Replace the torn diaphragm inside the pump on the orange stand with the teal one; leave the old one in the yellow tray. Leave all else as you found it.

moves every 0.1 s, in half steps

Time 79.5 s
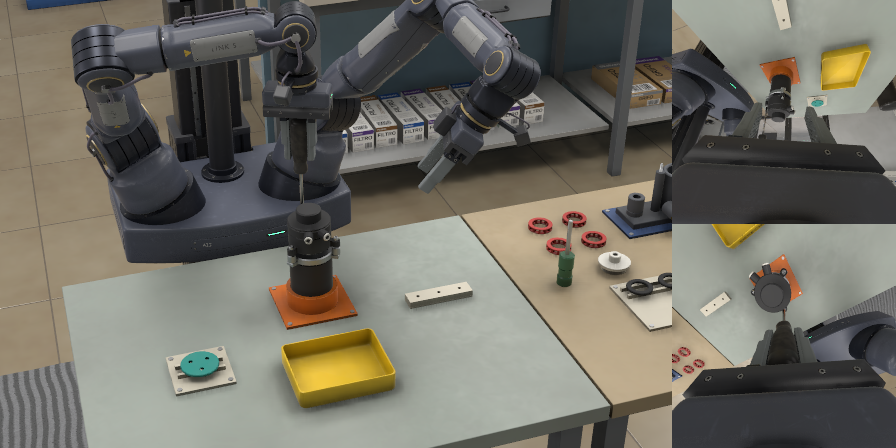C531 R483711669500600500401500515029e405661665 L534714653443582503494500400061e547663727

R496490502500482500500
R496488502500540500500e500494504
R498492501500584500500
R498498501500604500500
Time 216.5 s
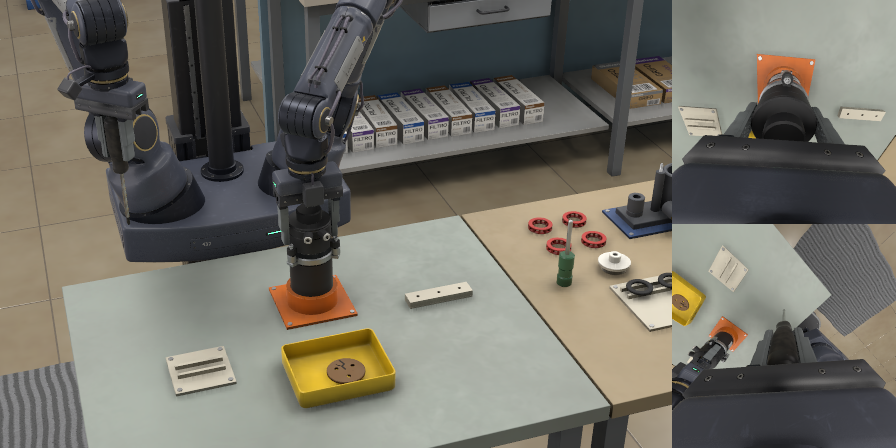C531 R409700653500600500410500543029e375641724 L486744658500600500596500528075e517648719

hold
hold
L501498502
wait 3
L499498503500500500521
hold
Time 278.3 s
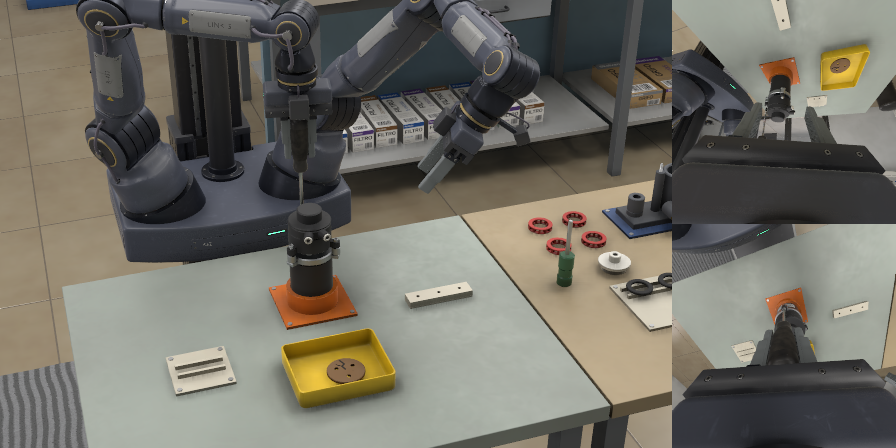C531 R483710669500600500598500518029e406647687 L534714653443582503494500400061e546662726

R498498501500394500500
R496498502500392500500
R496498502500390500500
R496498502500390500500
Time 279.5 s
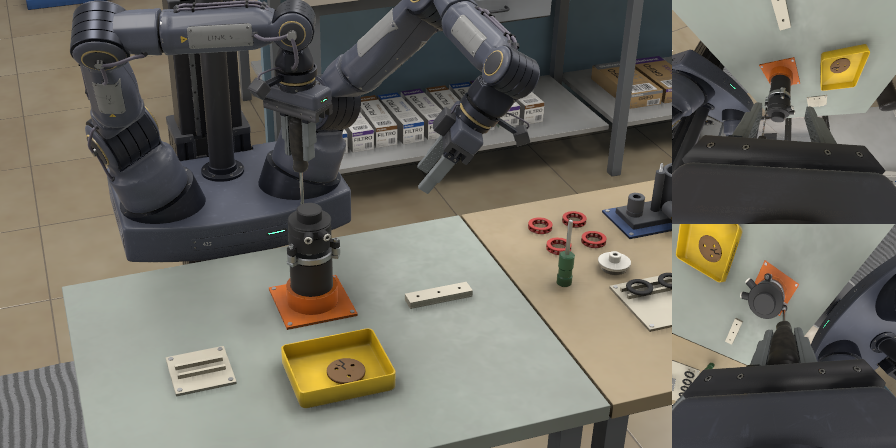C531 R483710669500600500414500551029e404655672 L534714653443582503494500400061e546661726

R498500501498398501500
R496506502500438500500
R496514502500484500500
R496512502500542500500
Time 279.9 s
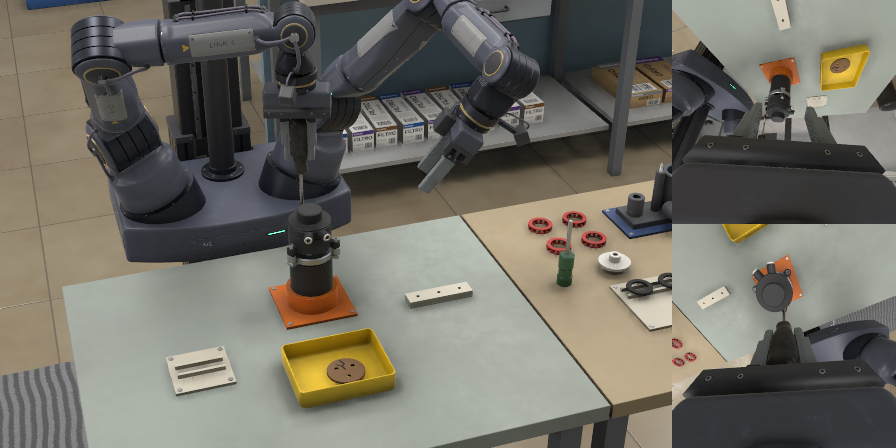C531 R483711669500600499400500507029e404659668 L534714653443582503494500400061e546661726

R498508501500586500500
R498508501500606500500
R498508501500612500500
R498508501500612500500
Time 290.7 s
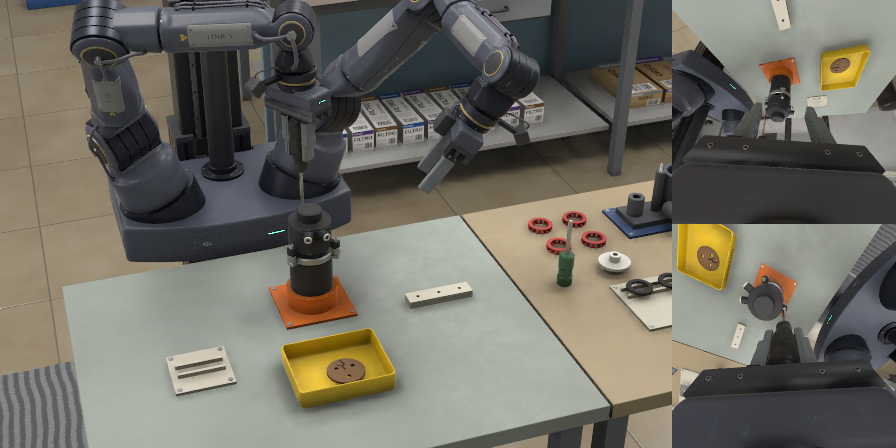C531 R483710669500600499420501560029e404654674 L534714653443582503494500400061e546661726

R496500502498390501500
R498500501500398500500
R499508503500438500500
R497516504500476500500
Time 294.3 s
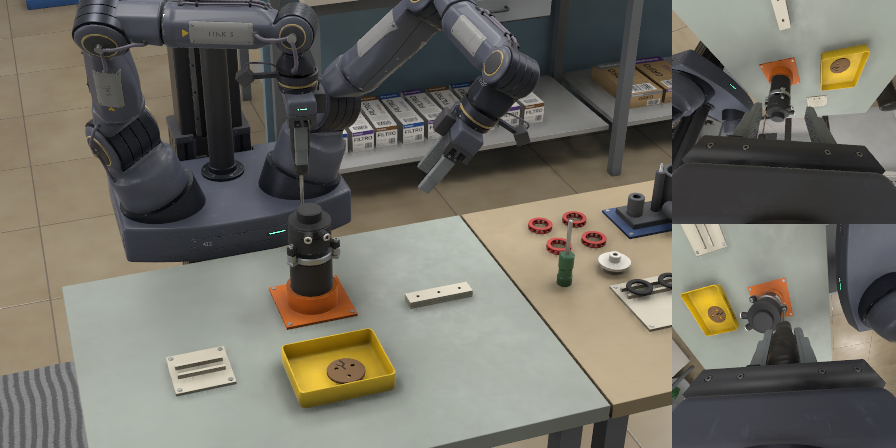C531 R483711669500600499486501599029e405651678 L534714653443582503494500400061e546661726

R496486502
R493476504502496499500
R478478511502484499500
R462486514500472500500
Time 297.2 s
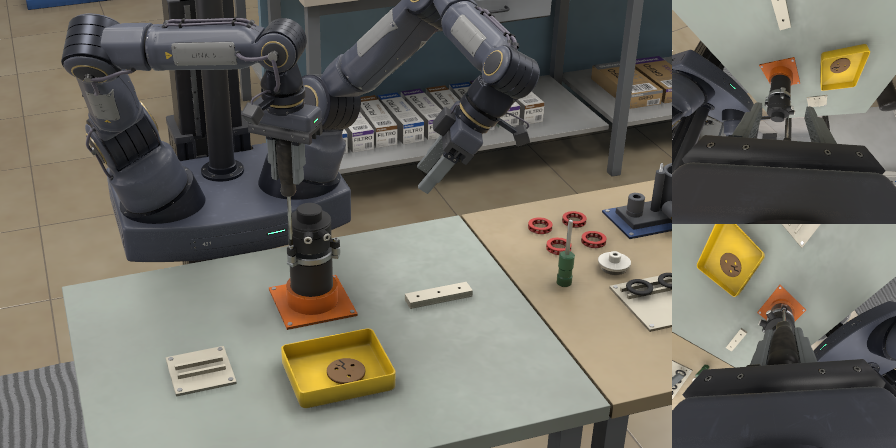C531 R478710649500600500410500544029e402658669 L534714653443582503494500400061e546661726

R498506501500610500500
R498506501500612500500
R496506502500610500500
R496506502500610500500
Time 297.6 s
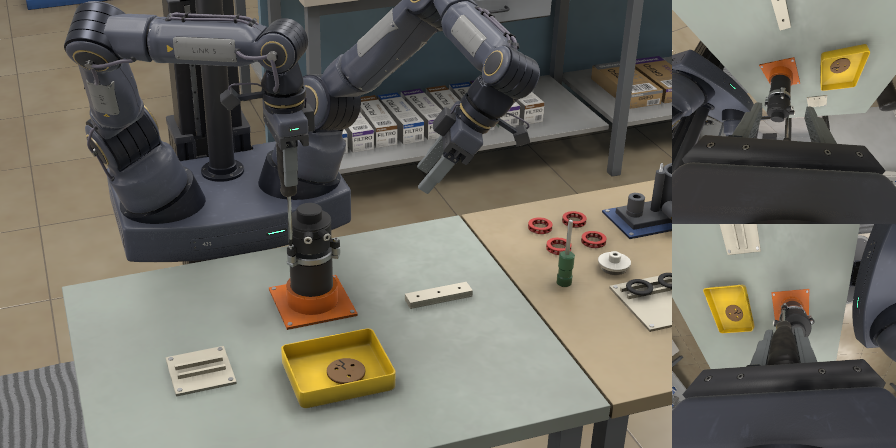C531 R478710649500600500481500598029e403654673 L534714653443582503494500400061e546661726

R496506502500608500500
R498506501500610500500
R498506501500610500500e506492513
R498506501500610500500
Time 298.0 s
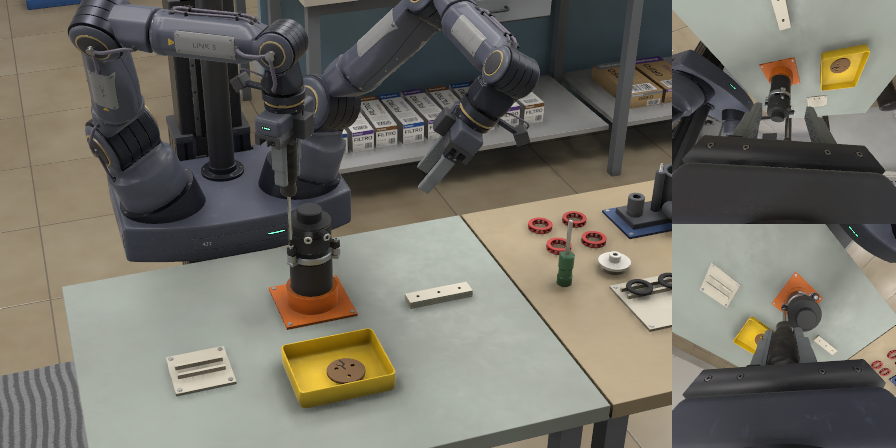C531 R478710649500600500558500582029e405652677 L534714653443582503494500400061e546661726

R496506502500610500500
R496506502500612500500
R496506502500610500500
R498506501500602500500
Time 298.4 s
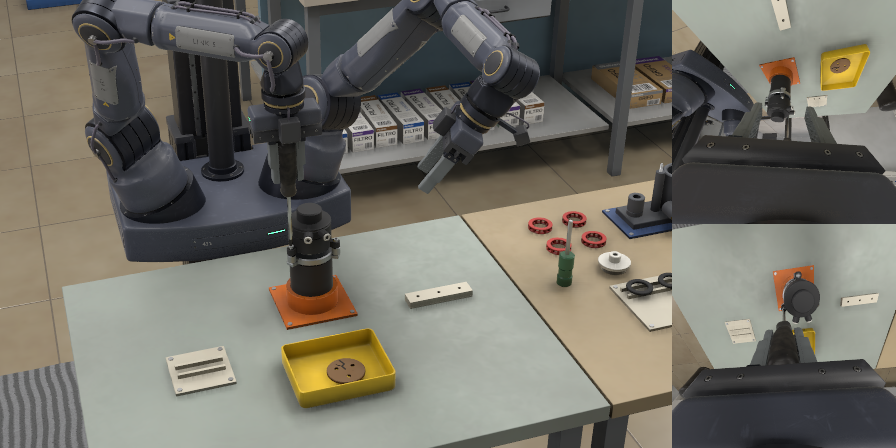C531 R478710649500600500599500515029e406649681 L534714653443582503494500400061e546661726

R498506501500566500500
hold
hold
hold
R496498502
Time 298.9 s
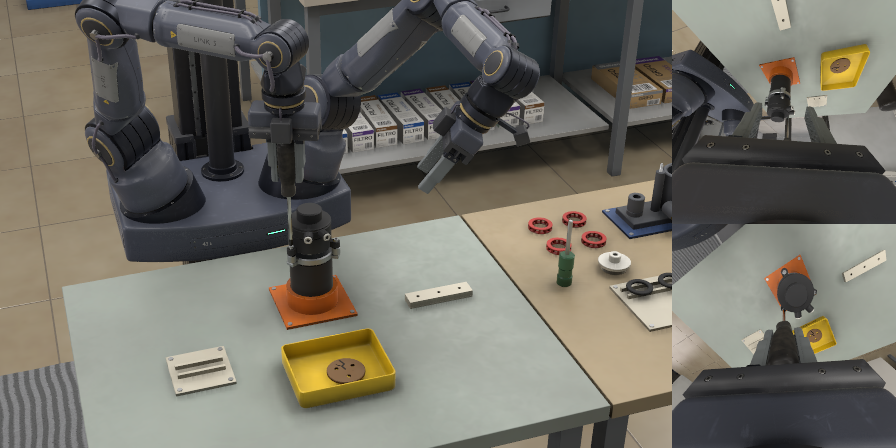C531 R478710649500600500599500486029e407649683 L534714653443582503494500400061e546661726

R496492502500494500500
R496490502500456500500
R497492504500416500500
R498496501500398500500
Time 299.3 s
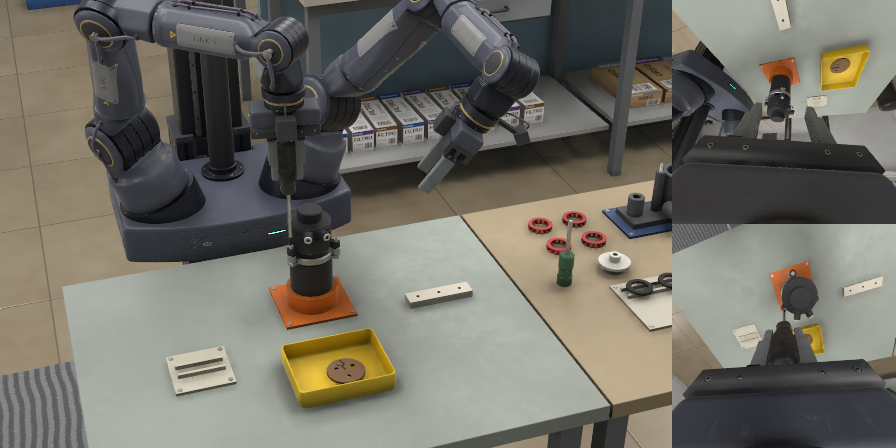C531 R478709650500600500598500518029e406649682 L534714653443582503494500400061e546661726

R498498501500392500500e490514476
R496500502500392500500
R496500502500390500500
R498498501500392500500
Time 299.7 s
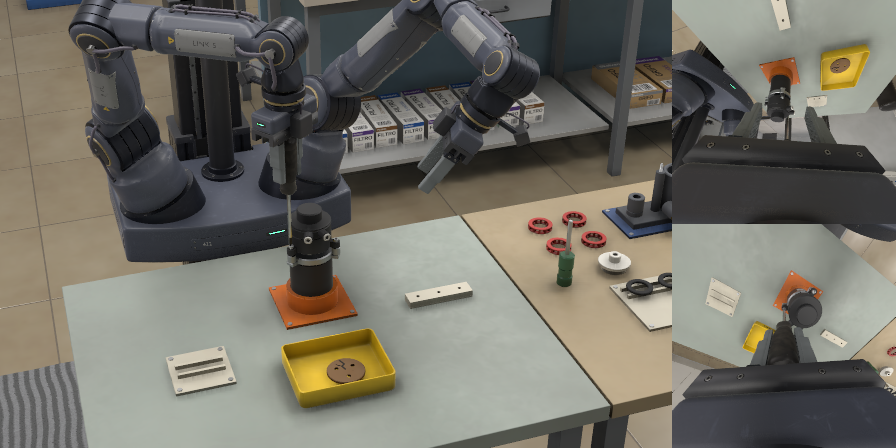C531 R478709649499600500555500584029e405652677 L534714653443582503494500400061e546661726

R498498501499392498500
R496498502499394498500
R497498504500392500500
R499498503500392500500e496518473
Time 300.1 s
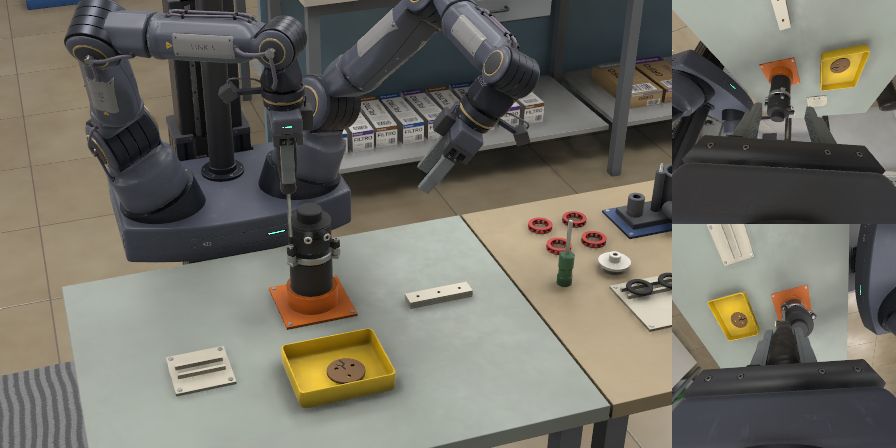C531 R478709650500600500477500597029e403654673 L534714653443582503494500400061e546661726

R498500501498392501500
R496500502498392501500
R497498504500390500500
R496498502500394500500
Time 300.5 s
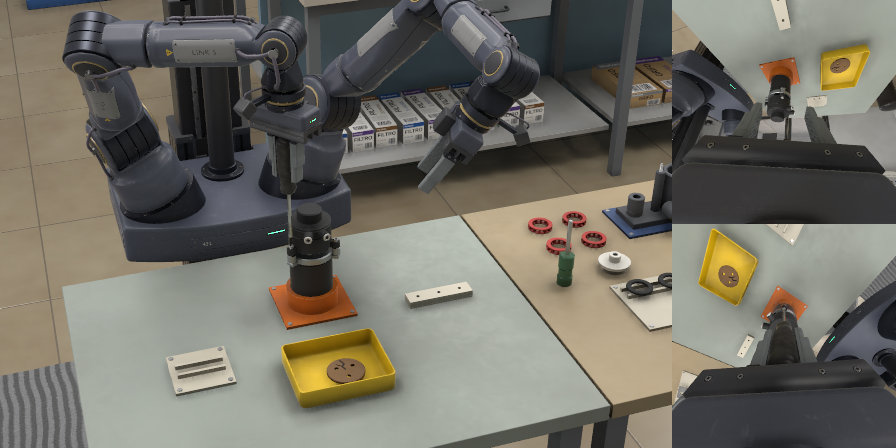C531 R478709650500600500414500551029e402658668 L534714653443582503494500400061e546661726

R498500501500398500500e497522475
R498508501500436500500
R498514501500484500500
R497510504500542500500
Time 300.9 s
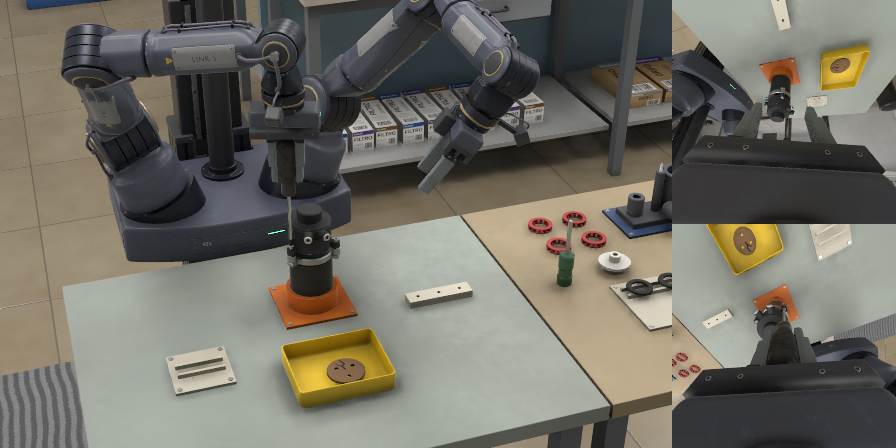C531 R478710649500600500400500506029e402661665 L534714653443582503494500400061e546661726

R496508502500586500500
R498508501500606500500
R498508501502610499500
R498508501500612500500
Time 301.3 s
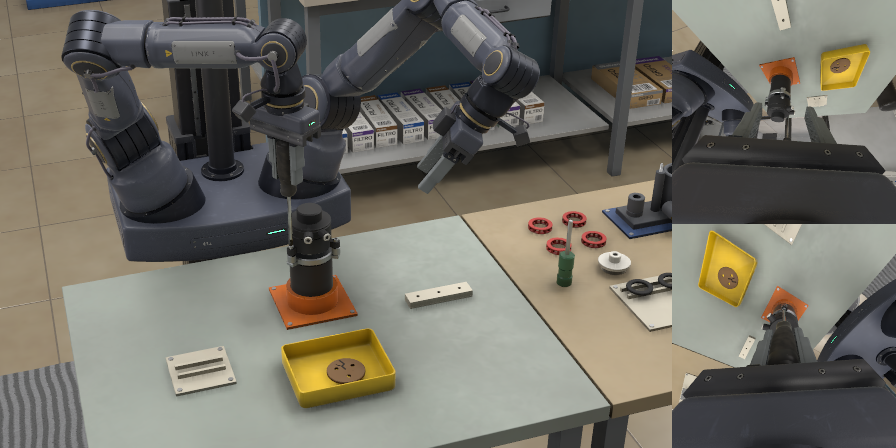C531 R478710649500600500428501569029e402657670 L534714653443582503494500400061e546661726

R498508501500610500500e505490515
R498508501500610500500
R498508501500612500500
R496506502500610500500
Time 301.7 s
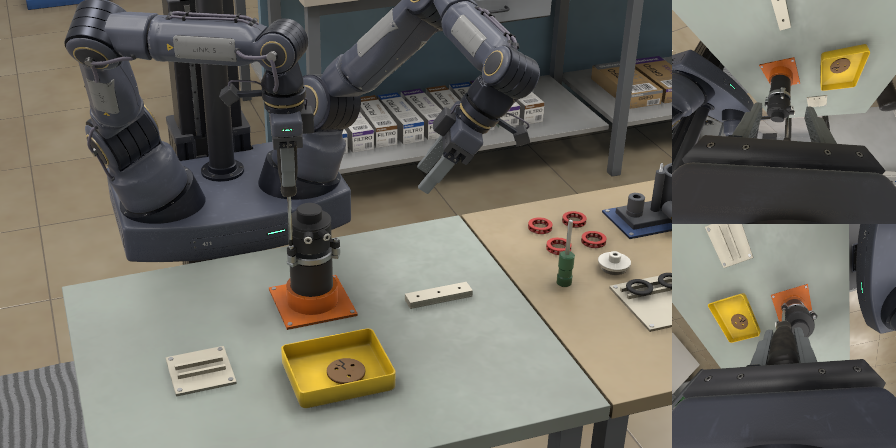C531 R478710649500600500500500600029e404654674 L534714653443582503494500400061e546661726

R496506502500612500500
R496506502500610500500
R498506501500610500500
R498506501500610500500
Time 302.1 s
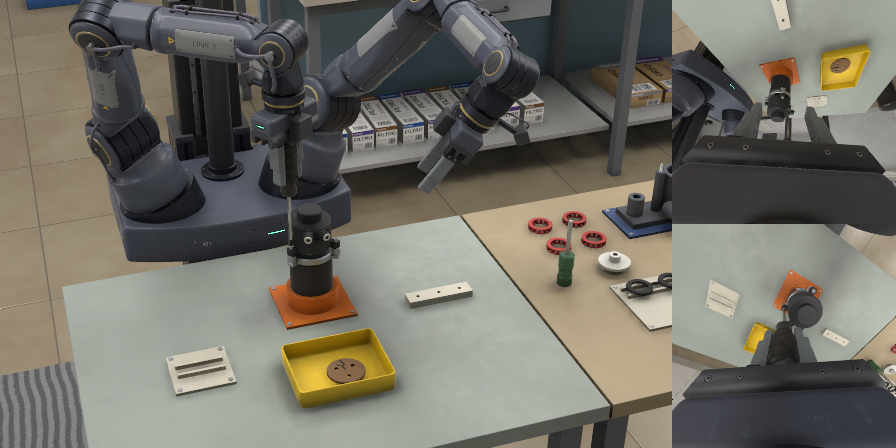C531 R478710649500600500573500569029e405651678 L534714653443582503494500400061e546661726

R498506501500612500500e506494513
R496506502500610500500
R496506502500604500500
R496498502500566500500
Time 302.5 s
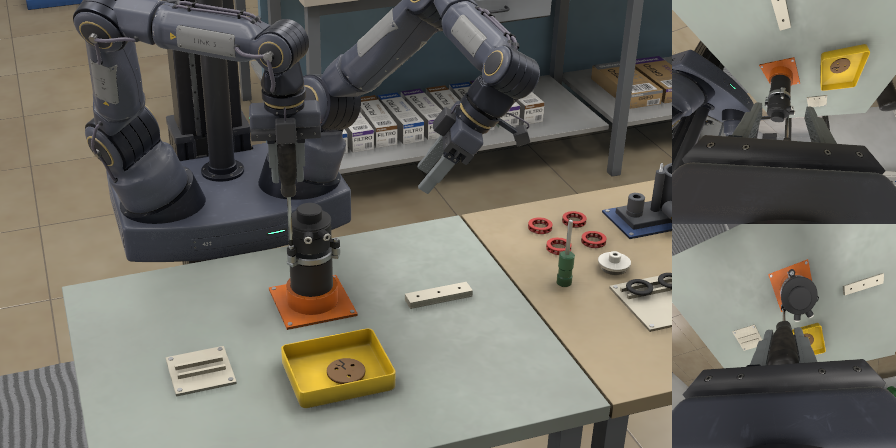C531 R478710649500600500600500497029e407649682 L534714653443582503494500400061e546661726

R496490502500520500500
R496488502500460500500
R496492502500416500500
R498498501500398500500
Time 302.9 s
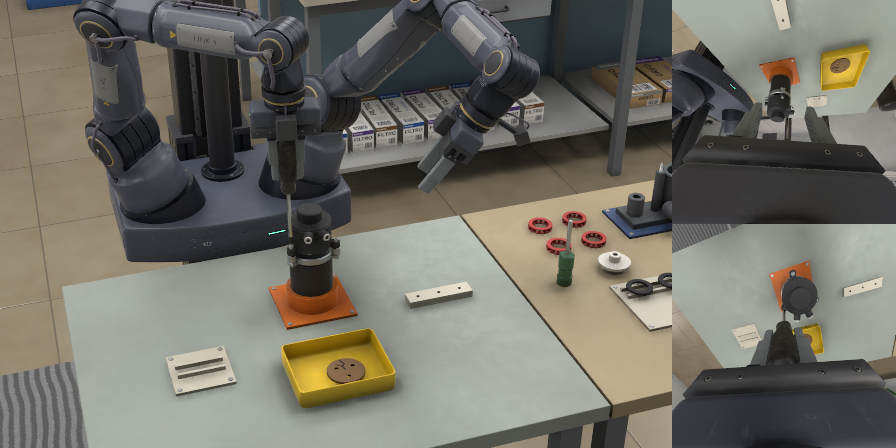C531 R478709649500600500598500518029e406649681 L534714653443582503494500400061e546661726

R498498501500392500500
R496498502500394500500
R496498502500392500500
R498500501500390500500e492516475
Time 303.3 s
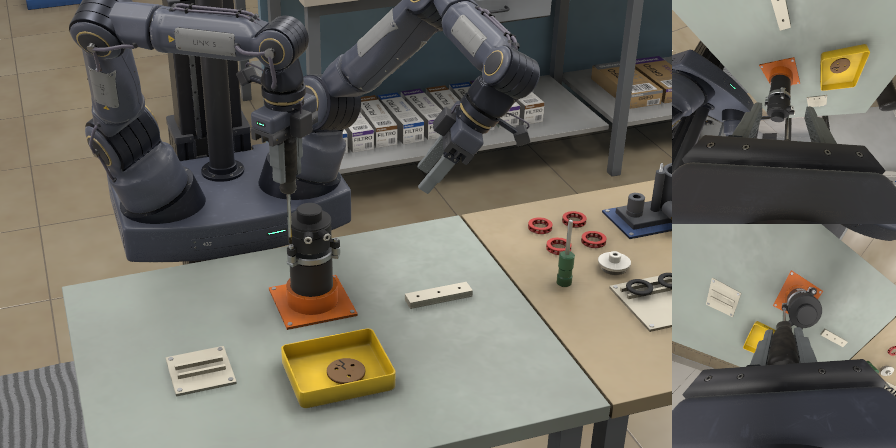C531 R478709649499600500555500584029e405651678 L534714653443582503494500400061e546661726

R498500501500392500500
R496498502500394500500
R497498504499392498500
R499498503499390498500
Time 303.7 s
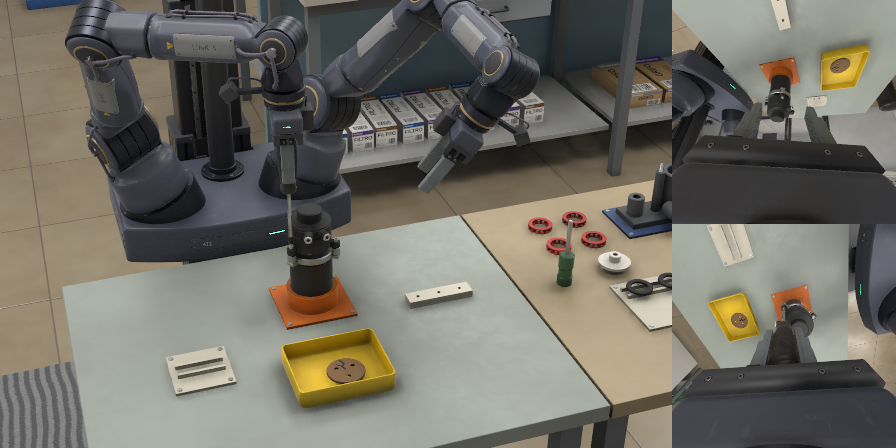C531 R478709649500600500488500599029e403654673 L534714653443582503494500400061e546661726

R498500501500392500500
R498500501500392500500e496520473
R496498502500392500500
R496498502498390501500
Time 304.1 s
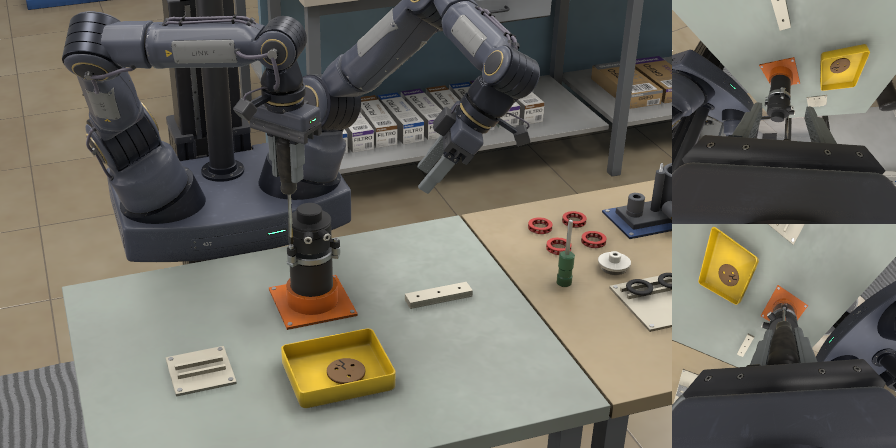C531 R478709649500600500414500550029e402658668 L534714653443582503494500400061e546661726

R496500502500400500500
R499508503500436500500
R498514501500484500500
R498510501500542500500
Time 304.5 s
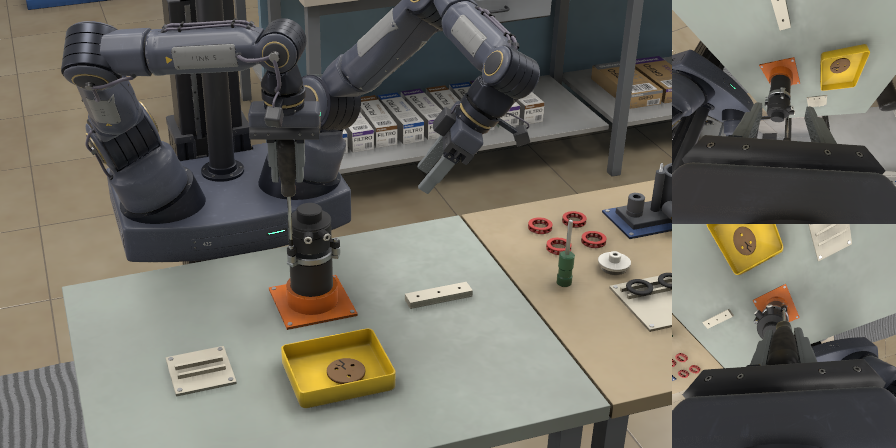C531 R478710649500600500400500506029e402660666 L534714653443582503494500400061e546661726

R496506502500586500500e501492511
R496506502500606500500
R498506501500610500500
R498506501500610500500
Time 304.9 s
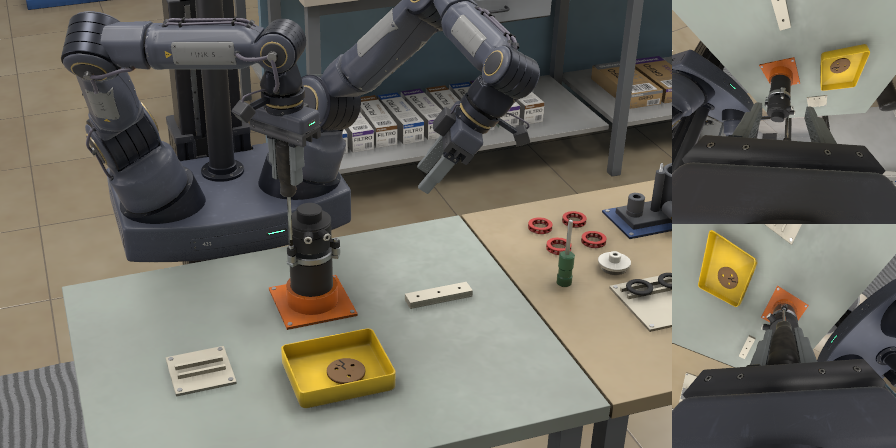C531 R478710649500600500428500569029e402657669 L534714653443582503494500400061e546661726

R498506501500610500500
R498506501500612500500
R498506501500610500500
R496506502500610500500
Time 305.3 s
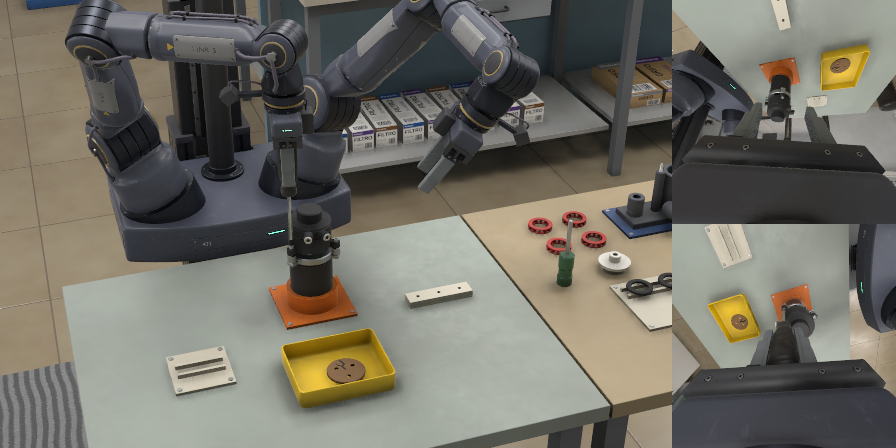C531 R478710649500600500501500600029e404654674 L534714653443582503494500400061e546661726

R496506502500610500500e505490515
R496506502500612500500
R498506501500612500500
R498506501500612500500
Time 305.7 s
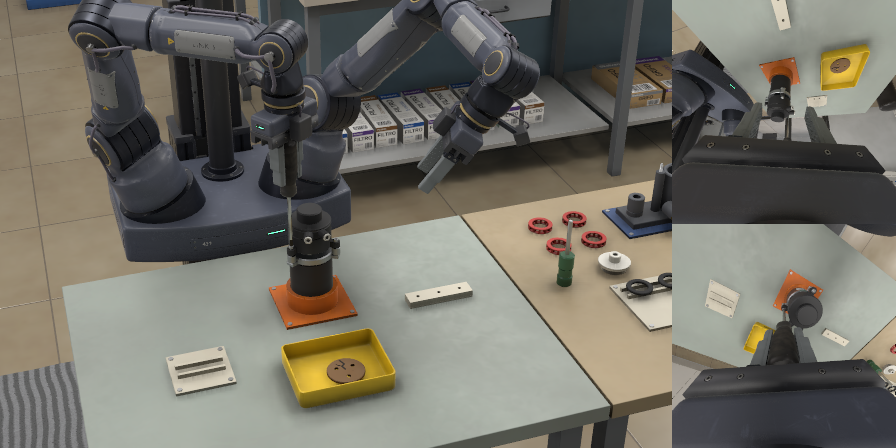C531 R478710649500600500572500569029e405651678 L534714653443582503494500400061e546661726

R498506501500612500500
R496506502500614500500
R496506502500602500500
R496506502500564500500
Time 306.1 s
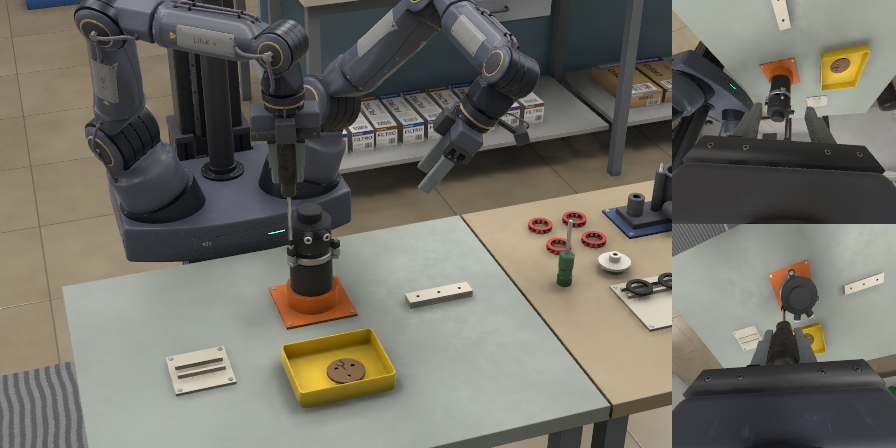C531 R478711649500600500600500497029e407649683 L534714653443582503494500400061e546661726

R496506502500526500500
hold
hold
R498498501
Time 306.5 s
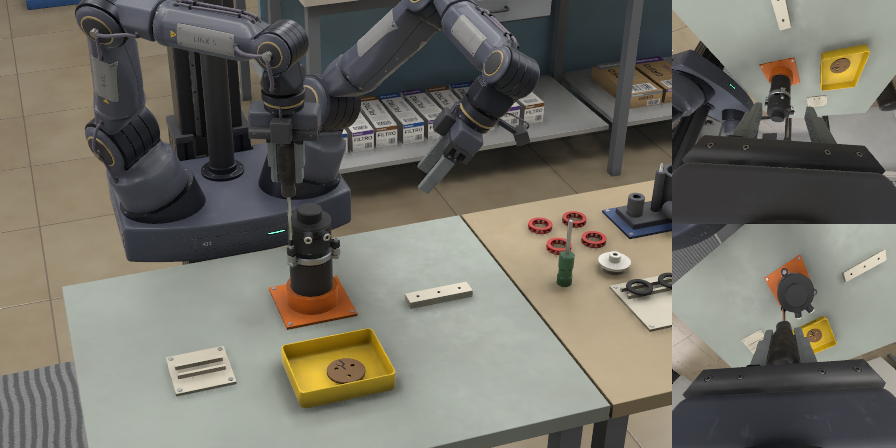C531 R478711649500600500599500486029e407648683 L534714653443582503494500400061e546661726

R498492501500494500500
R496490502500456500500
R496492502499416498500e490510480
R496496502499396498500e490512476
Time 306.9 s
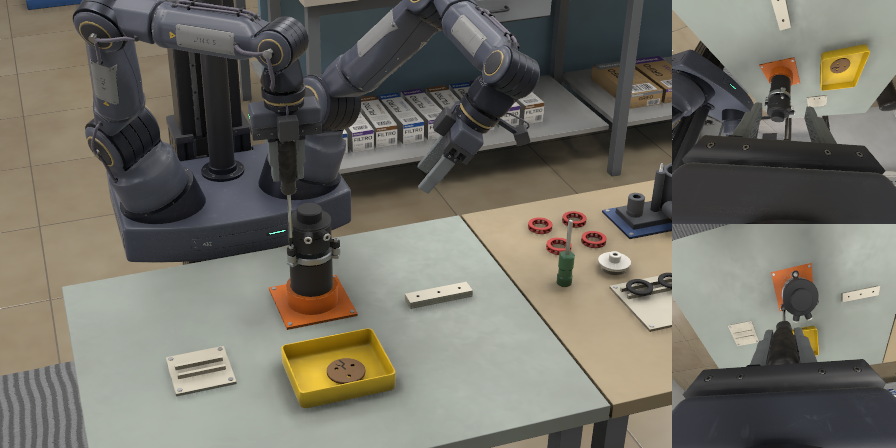C531 R478709649500600500596500527029e406649682 L534714653443582503494500400061e546661726

R496498502500390500500
R499498503500390500500
R498498501498392501500
R498500501498392501500
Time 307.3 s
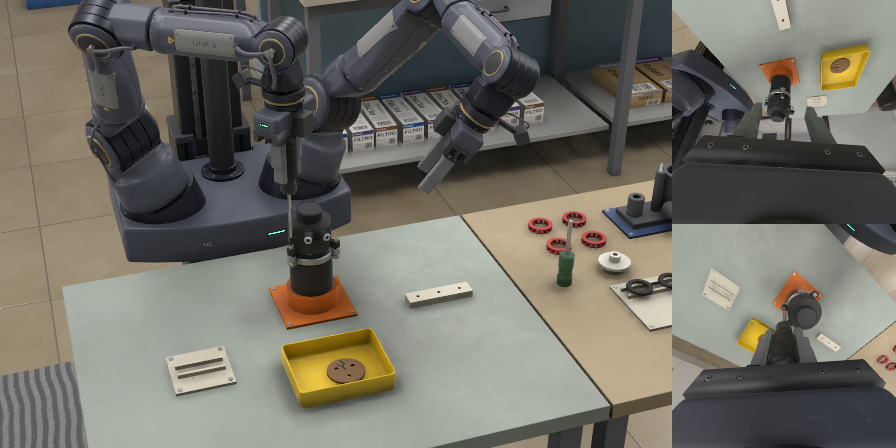C531 R478709649500600500546500589029e405652677 L534714653443582503494500400061e546661726

R496500502500394500500
R496498502500394500500e492516475
R496498502500394500500
R498498501500390500500
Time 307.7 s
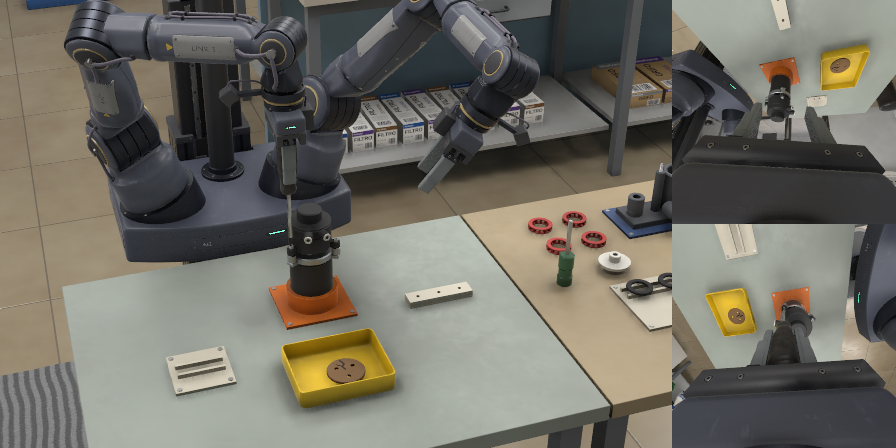C531 R478709649500600500467500595029e403655673 L534714653443582503494500400061e546661726

R499498503500390500500
R496498502500394500500
R496500502500394500500
R498500501499392498500e496522473
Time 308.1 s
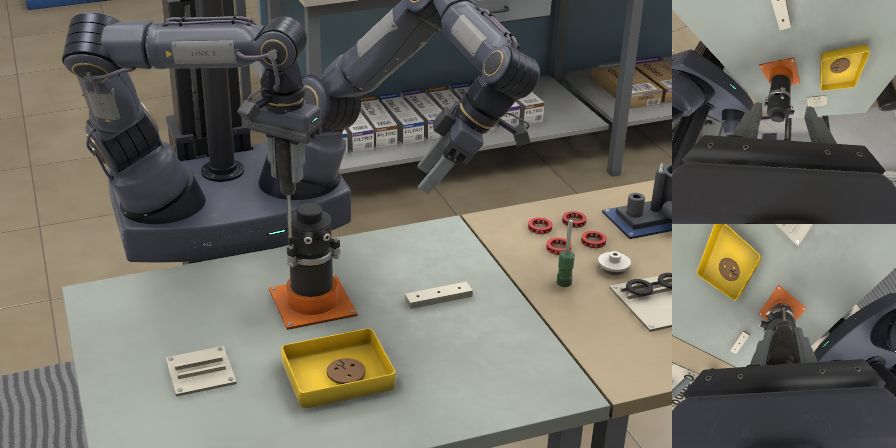C531 R478709649500600500409500542029e402658669 L534714653443582503494500400061e546661726

R499500503499398498500
R496508502500436500500
R496512502500486500500
R499510503500542500500
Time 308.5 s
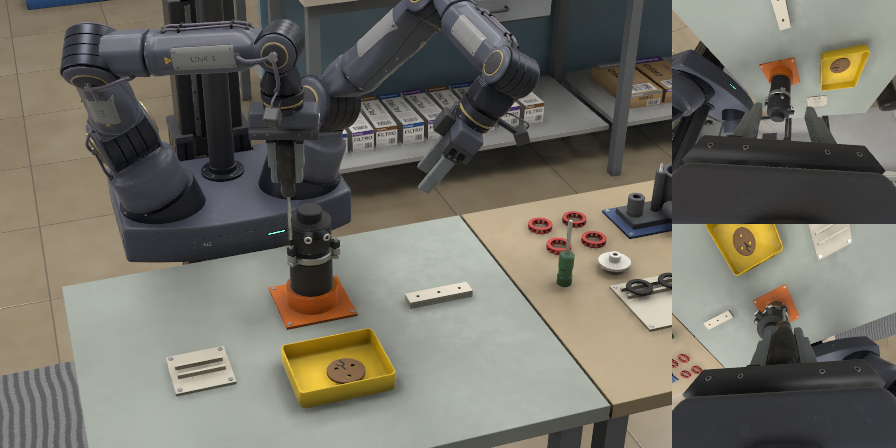C531 R478711649501600500401501511029e401660665 L534714653443582503494500400061e546661726

R499508503500586500500
R498508501500604500500
R498508501500610500500
R498508501500612500500
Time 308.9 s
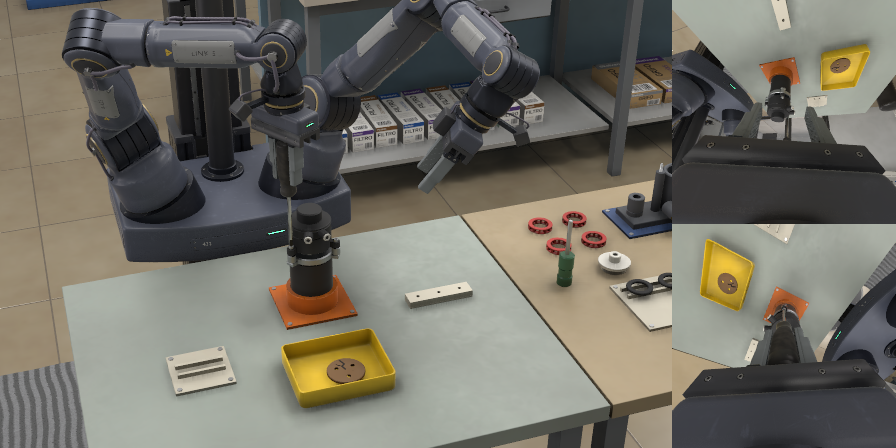C531 R478711649500600499434501575029e402657670 L534714653443582503494500400061e546661726

R498508501500614500500e505488515
R498508501500614500500
R498508501500610500500
R498506501500610500500
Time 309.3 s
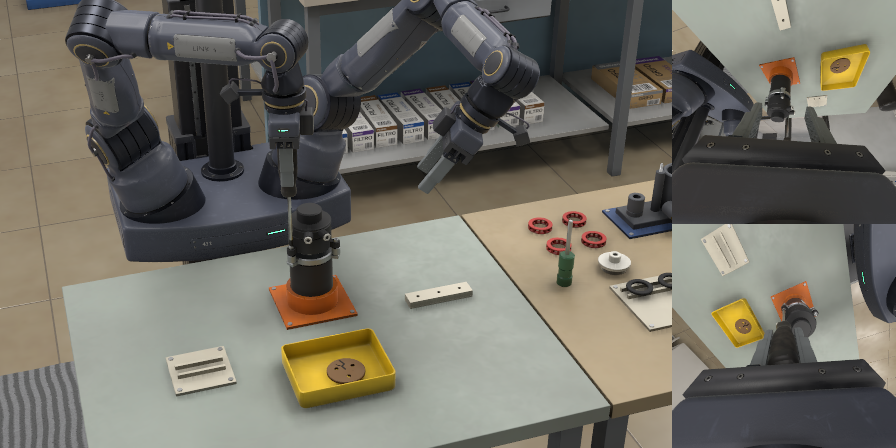C531 R478711649500600500501500600029e404654674 L534714653443582503494500400061e546661726

R496506502500608500500
R496506502500610500500
R496506502500612500500
R496506502500610500500
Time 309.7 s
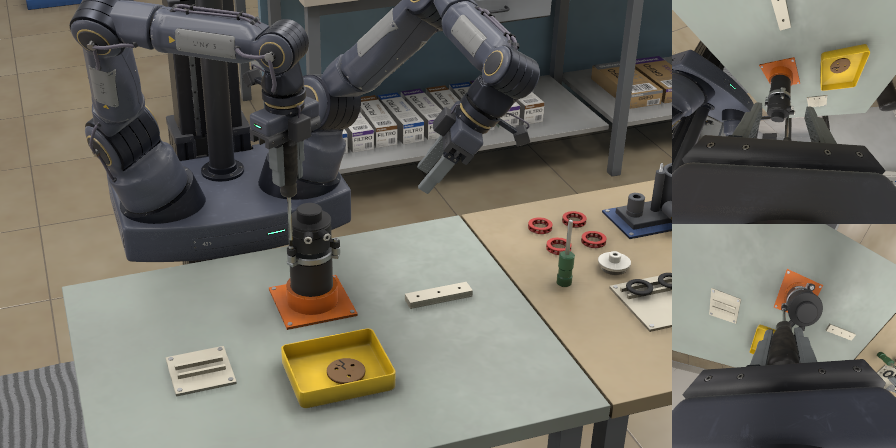C531 R478711649500600500579500561029e405651679 L534714653443582503494500400061e546661726

R498506501500610500500e506494513
R498506501500610500500
R498506501500602500500
R496498502500568500500
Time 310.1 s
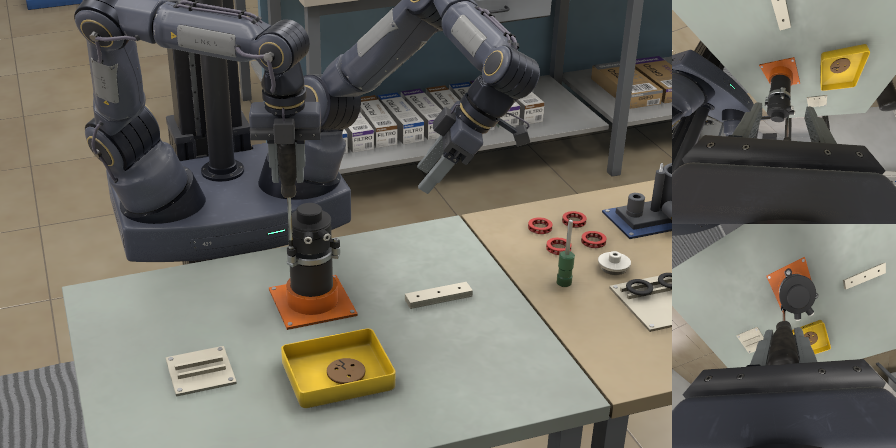C531 R478711649500600500600500491029e407649682 L534714653443582503494500400061e546661726

R496490502500518500500
R496488502500462500500
R496492502499416498500
R498498501499396498500
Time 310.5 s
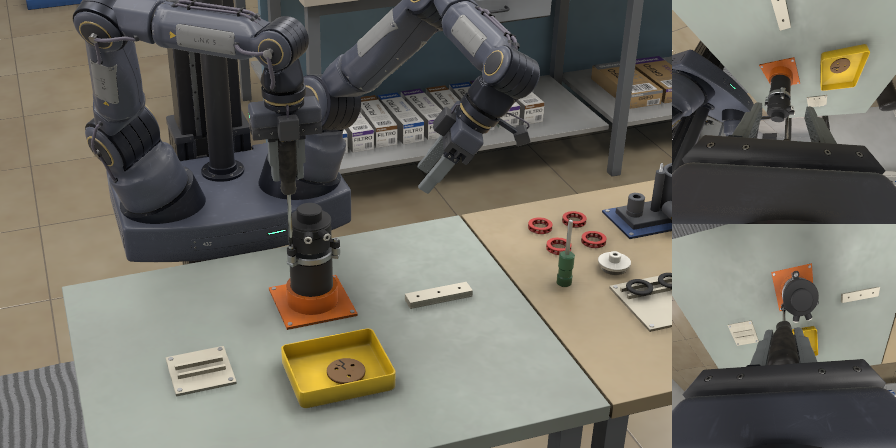C531 R478709649500600500596500528029e406649682 L534714653443582503494500400061e546661726

R498498501500394500500
R496498502501392502500
R496498502500390500500
R498500501500392500500e492516475
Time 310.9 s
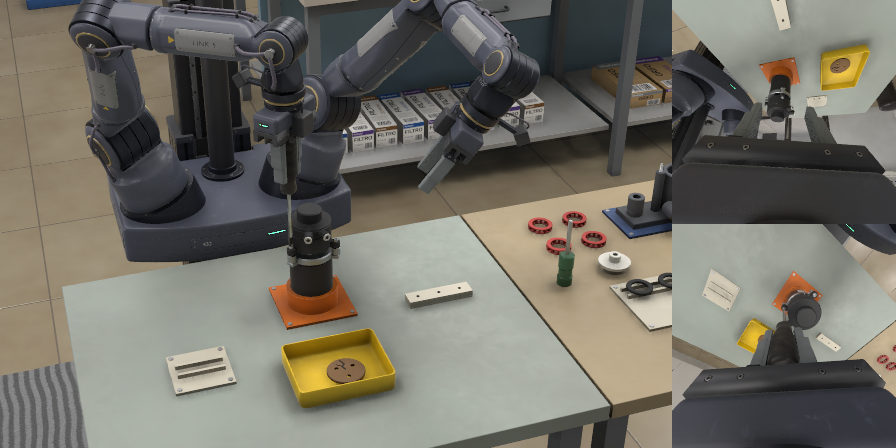C531 R478709649500600500546500589029e405651678 L534714653443582503494500400061e546661726

R498500501500392500500
R498498501500390500500
R496498502499392498500
R497498504499392498500
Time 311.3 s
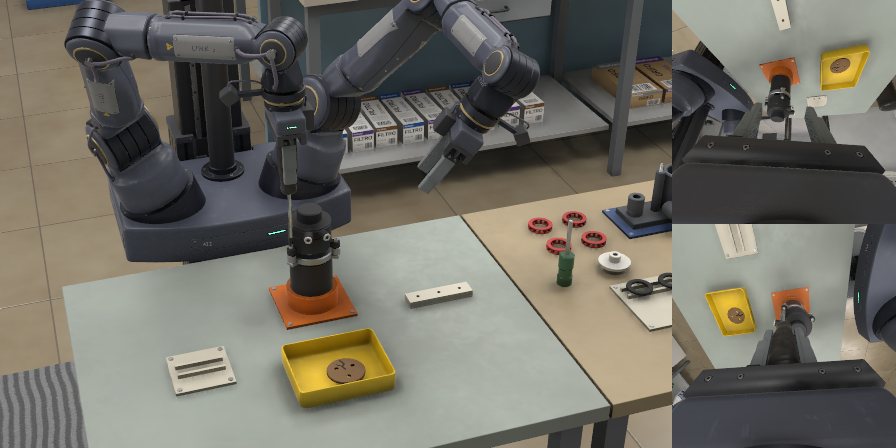C531 R478709649500600500467500595029e403654673 L534714653443582503494500400061e546661726

R496498502498392501500
R498500501498392501500e498520474
R498500501500392500500
R496498502500394500500
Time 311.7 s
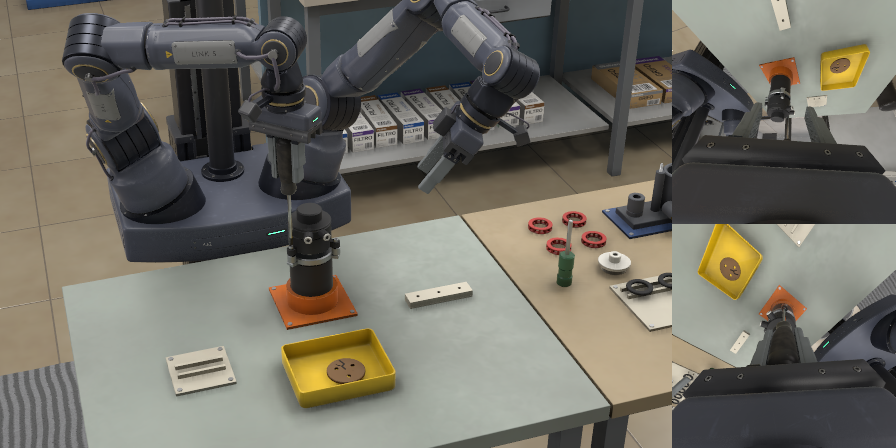C531 R478710649500600499413500550029e402658668 L534714653443582503494500400061e546661726

R497498504500402500500
R499508503500436500500
R498514501500484500500
R496510502500542500500
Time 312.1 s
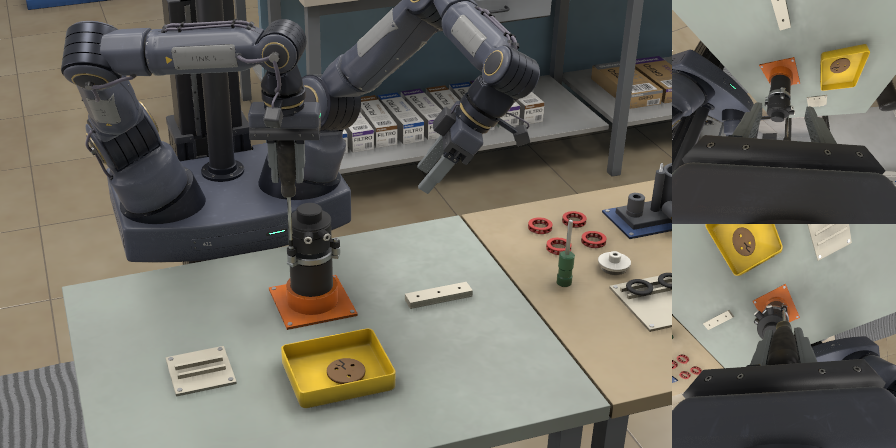C531 R478711649500600500401500510029e402660666 L534714653443582503494500400061e546661726

R496506502500586500500
R498506501500606500500e503488514
R498506501500610500500
R498506501500610500500
